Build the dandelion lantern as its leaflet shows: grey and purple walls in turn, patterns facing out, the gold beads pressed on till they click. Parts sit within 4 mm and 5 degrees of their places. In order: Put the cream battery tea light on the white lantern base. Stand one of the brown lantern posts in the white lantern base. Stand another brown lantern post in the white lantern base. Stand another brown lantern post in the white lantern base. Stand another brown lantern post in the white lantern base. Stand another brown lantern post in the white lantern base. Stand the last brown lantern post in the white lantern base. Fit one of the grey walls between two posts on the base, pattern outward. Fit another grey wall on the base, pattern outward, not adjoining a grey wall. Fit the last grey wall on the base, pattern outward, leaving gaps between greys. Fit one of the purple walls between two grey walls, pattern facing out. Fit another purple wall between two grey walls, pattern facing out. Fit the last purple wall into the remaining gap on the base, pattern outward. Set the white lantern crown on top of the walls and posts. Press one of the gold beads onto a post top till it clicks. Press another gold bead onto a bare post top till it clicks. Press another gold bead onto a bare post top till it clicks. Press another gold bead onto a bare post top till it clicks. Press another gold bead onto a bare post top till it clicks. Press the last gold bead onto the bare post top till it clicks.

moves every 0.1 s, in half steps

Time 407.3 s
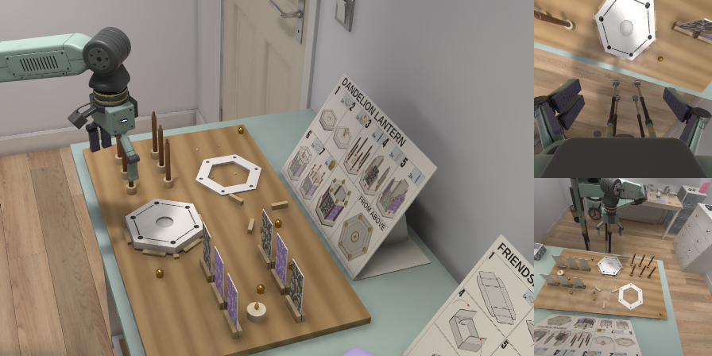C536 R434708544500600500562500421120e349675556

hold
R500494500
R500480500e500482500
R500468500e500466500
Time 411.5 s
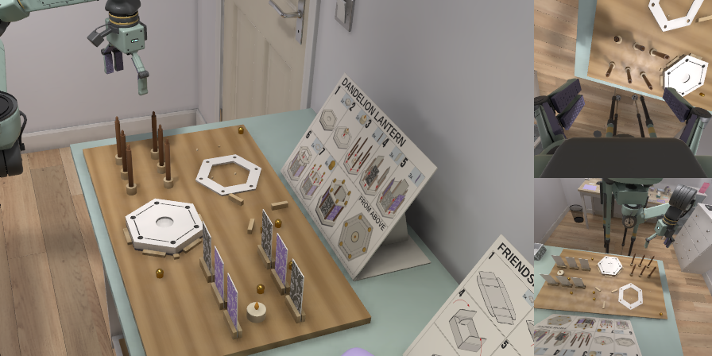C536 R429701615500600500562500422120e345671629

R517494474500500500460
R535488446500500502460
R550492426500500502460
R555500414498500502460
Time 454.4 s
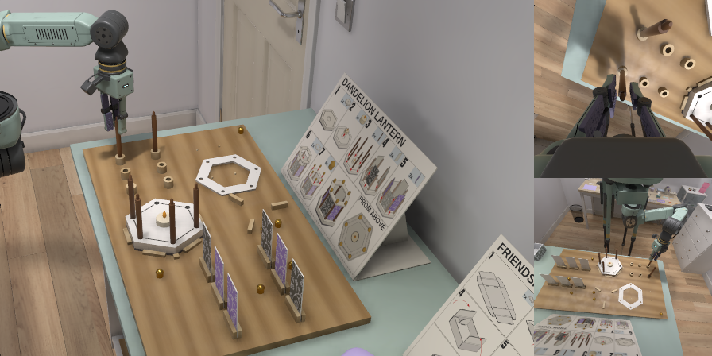C536 R420733621500600500575500434022e331687630

hold
hold
hold
hold
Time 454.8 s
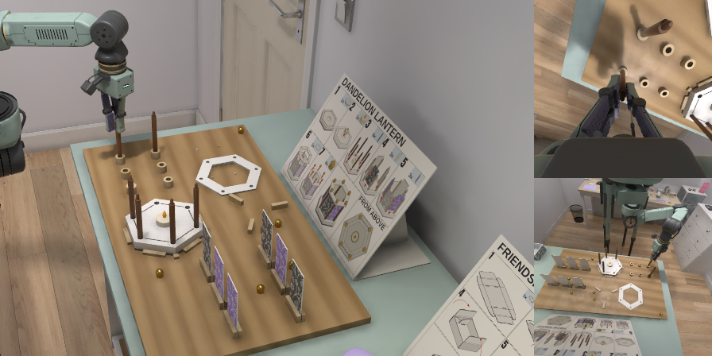C536 R420733621500600500575500434010e331687630

R500500500500500500497
R500500500500500500497
R500488500
R500468500
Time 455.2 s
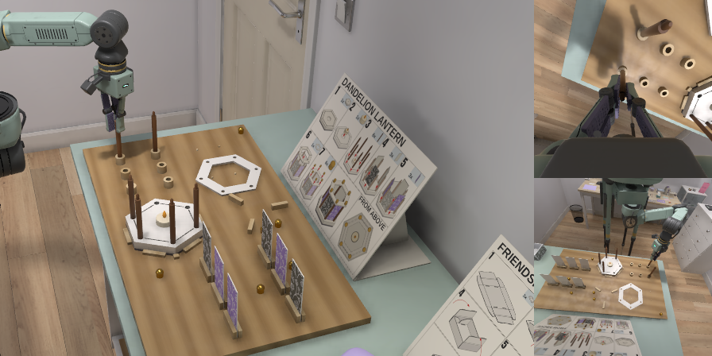C536 R420732621500600500575500434009e331687630

R509452491
R523444477
R542450457e548452504
R558466439e568448507
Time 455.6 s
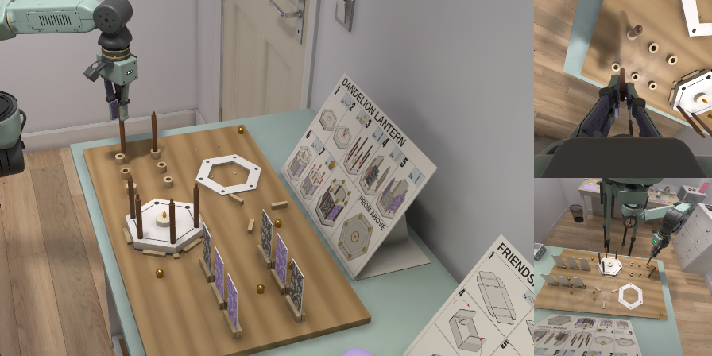C536 R423722618500600500575500434009e337679630

R568480428e580454508
R570488424e588466509
R570492424e600494519
R570496424e603496513
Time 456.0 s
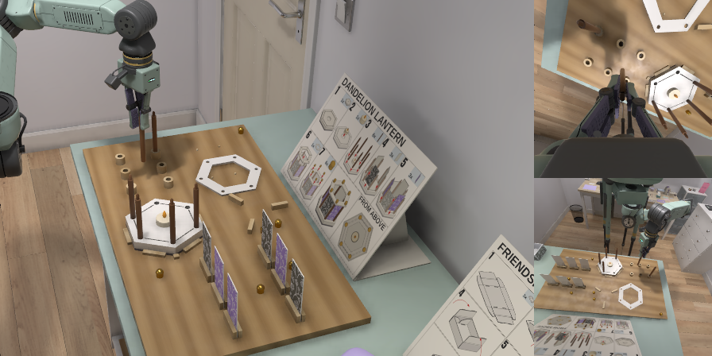C536 R440718600500600500575501434009e357672632

R572500424e610500508
R570502426e610508504
R570506426e608504493
R570510424e612514488
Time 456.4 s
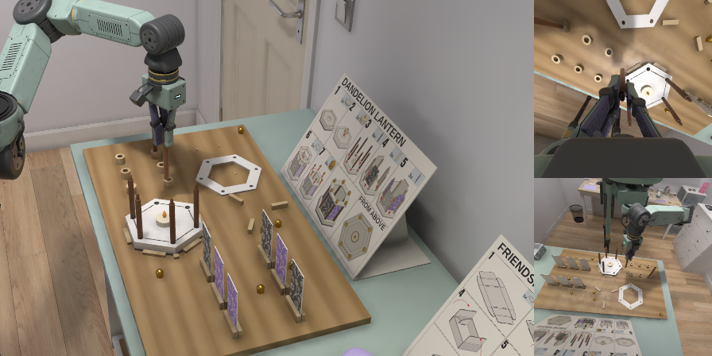C536 R455718583500600500575500434009e382672632

R563516433e598518486
R549524448
R530528468
R514528486
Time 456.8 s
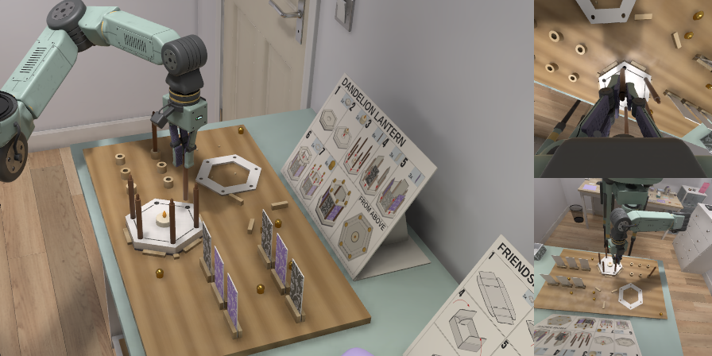C536 R466723571500600500575501434009e399674629

R502522498
hold
hold
hold
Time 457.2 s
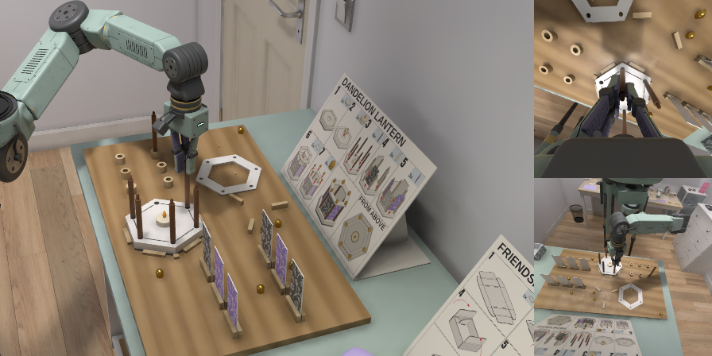C536 R466726571500600500575500434009e399676630

R500500500
R500502500
R500508500
R500514500
R500520500
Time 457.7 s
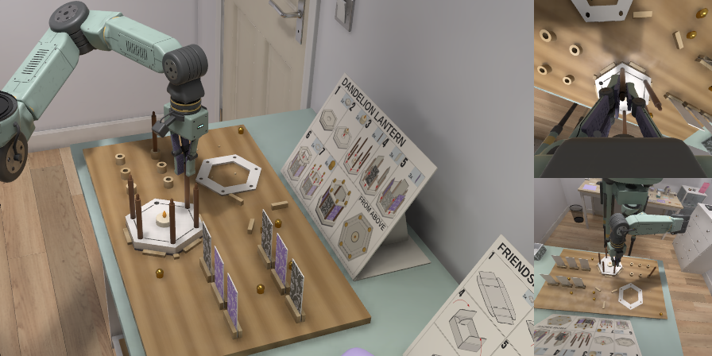C536 R466727571500600500575500434009e399676630

R500522500
R500518500
R500514500
R500508500
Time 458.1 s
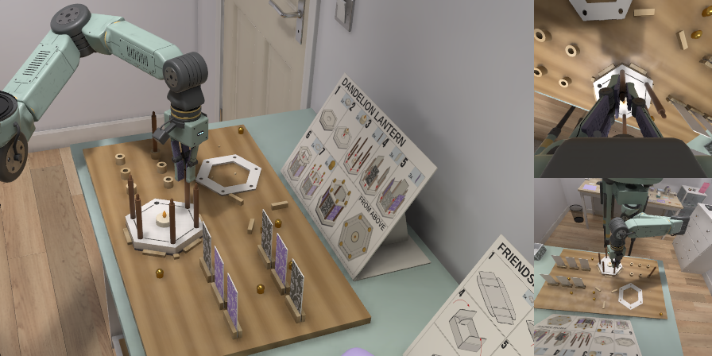C536 R466731571500600500575500434009e399678631

hold
hold
R500502500500500500521
hold
hold
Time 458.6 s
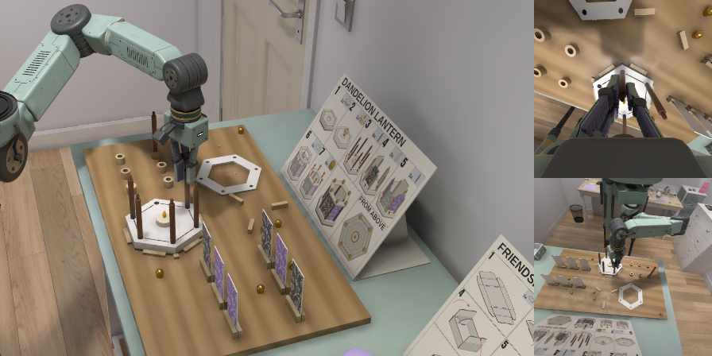C536 R466732571500600500575500434014e399678631

hold
hold
hold
R502486500
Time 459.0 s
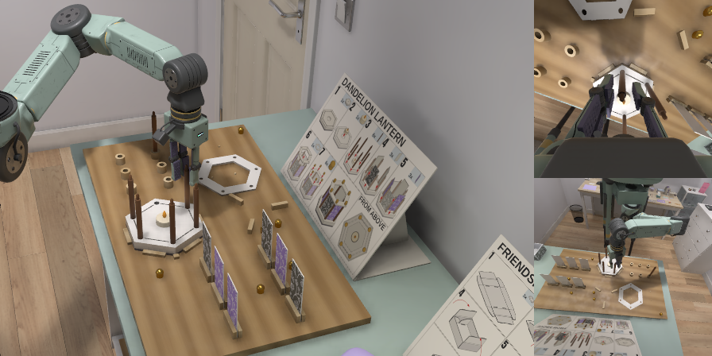C536 R466732571500600500575500434030e399678631

R502460500
R495438509
R487428527
R478442550
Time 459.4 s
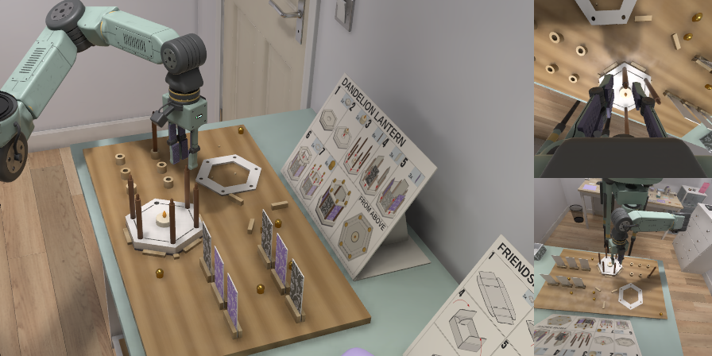C536 R465720573501600500575500434030e396674630

R469466573
R461484588
R458492593
R460496592e427518517
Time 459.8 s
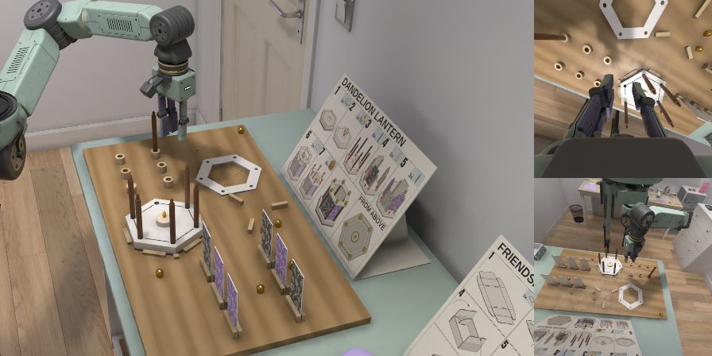C536 R459715589501600500575499434030e382677635

R458500593
R458502592e429504503
R458506593e424494496
R460510592e434504498
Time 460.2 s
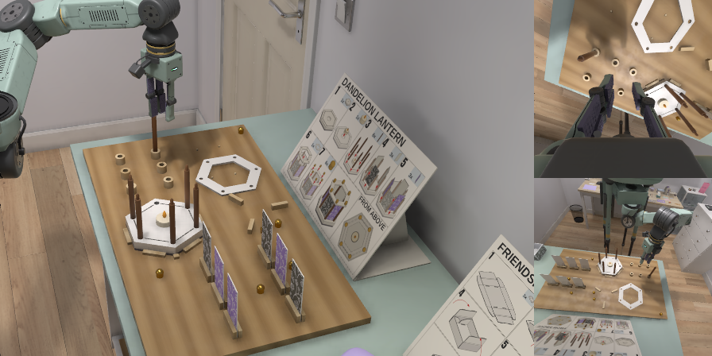C536 R448715612500600500575499434030e365679636

R460514590e444514499
R466520576e449496492
R475524553e461492491
R486520529e480498496
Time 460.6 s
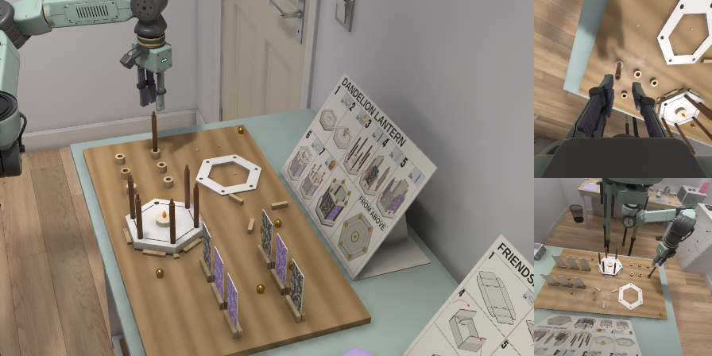C536 R441719628500600500575500434030e354680635

R497512512
hold
hold
hold
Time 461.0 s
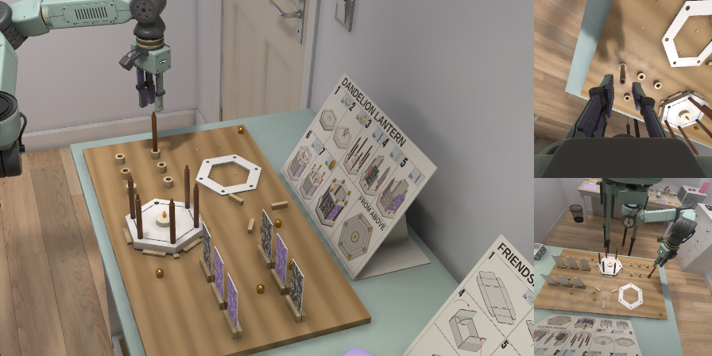C536 R441721629500600500575500434030e353680635

R500520498500500500492
R500542498
R500552500
R500548500
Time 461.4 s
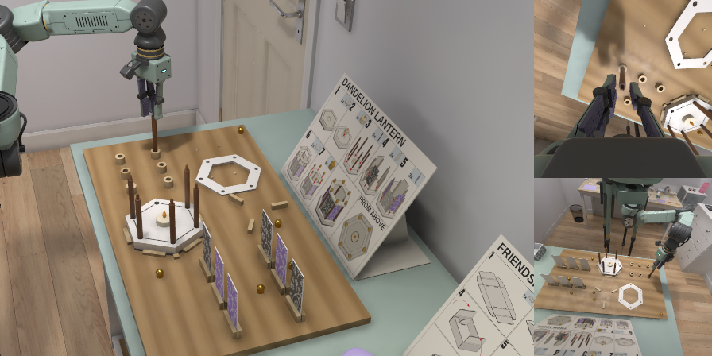C536 R441728629500600500575500434022e352684636

R500534500
R500518500
R500508500
hold
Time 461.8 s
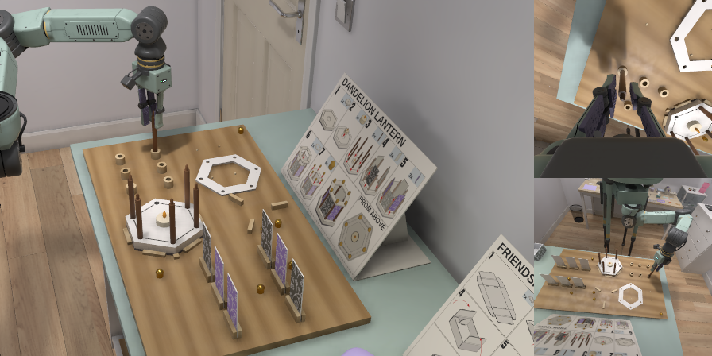C536 R441733629500600500575500434022e352686637

hold
hold
R500500500500500500485
hold
hold
